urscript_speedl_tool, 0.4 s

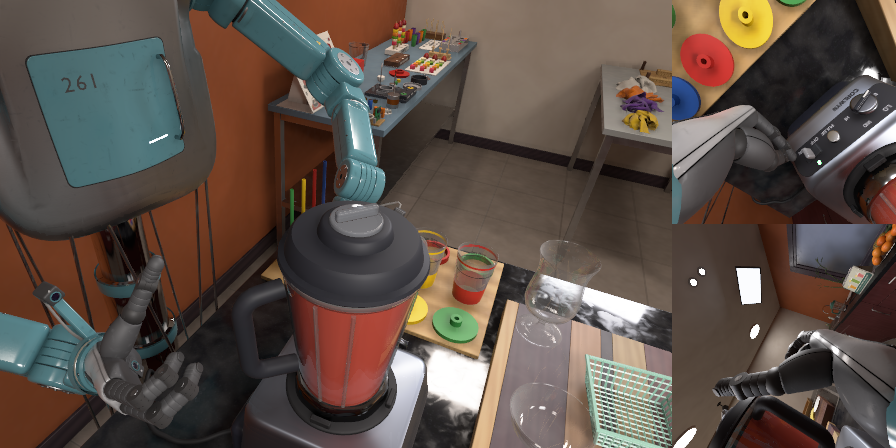R -115 333 302, 83 -51 22, 21 -8 -97, 73, tips 71 -6 112, 23 80 105, 5 84 111. L 12 532 534, -38 31 -87, -12 -95 -29, 0, tips 9 -50 121, 20 -42 121, 7 -46 61. Base. Camera 651, 3 56 83, 100 -5 0

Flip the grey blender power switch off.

speedl(in_tool([0.000, 0.000, 0.000, 0.00, 0.00, 0.00]), a=5) # right
rq_move(63) # right
set_thumb([0.000, 0.000, 0.000]) # right
set_index([0.000, 0.000, 0.000]) # right
set_middle([0.000, 0.000, 0.000]) # right
speedl(in_tool([0.010, -0.003, 0.027, 0.00, 0.00, 0.00]), a=5) # left
rq_move(255) # left
set_thumb([-0.003, 0.001, 0.000]) # left
set_index([0.003, 0.001, -0.001]) # left
set_middle([0.000, 0.003, 0.010]) # left
set_base([0.000, 0.000, 0.000])
